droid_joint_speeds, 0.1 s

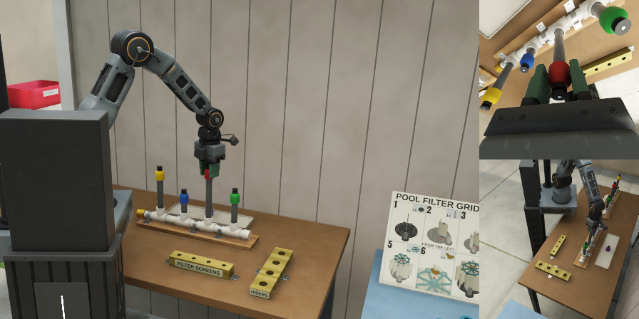R joints 58 22 116 0 42 166, 272 -345 237, 0 -1 -100, -70 -71 0, 31. Torso joints 590. Base. Camera -1204 -367 774, 95 -5 -31, -4 -100 3

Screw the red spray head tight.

[0.02, -0.01, 0.02, -0.01, -0.02, 0.01, 0.55, 0.000, 0.000, 0.000, 0.00]
